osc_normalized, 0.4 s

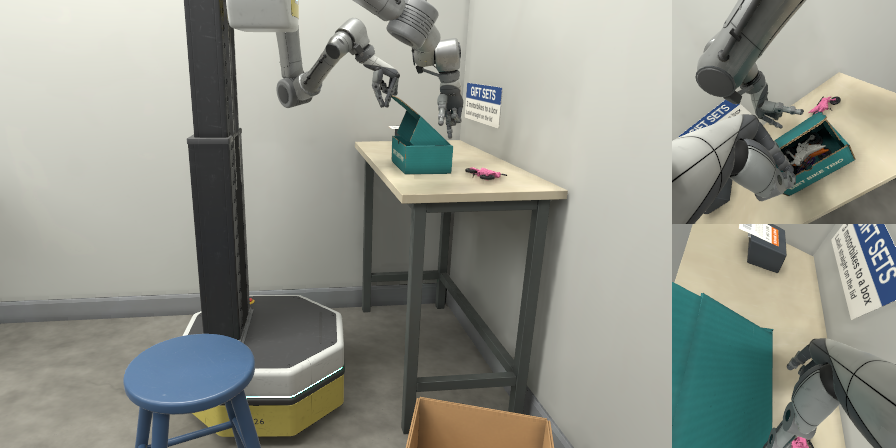R 591 105 907, -15 -42 -89, 49 76 -44, 73, tips 9 -10 133, 16 113 134, 7 47 80, -11 44 71. L 400 105 987, 0 0 -100, -99 -14 0, 0, tips 17 -40 134, 19 -53 135, 7 -47 74, -11 -44 66. Base. Camera 214 -1589 1129, 2 95 -30, 100 -2 0

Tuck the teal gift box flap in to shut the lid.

[-0.037, 0.094, -0.124, -0.161, 0.065, 0.256, -0.41, 0.000, 0.000, 0.000, 0.000, 0.000, 0.000, 0.000, 0.000, 0.000, 0.000, 0.000, 0.000, 0.000, 0.004, 0.000, 0.000, 0.000, 0.000, 0.99, 0.000, 0.000, 0.000, 0.000, 0.000, 0.000, 0.000, 0.000, 0.000, 0.000, 0.000, 0.000, 0.000, 0.000, 0.000]
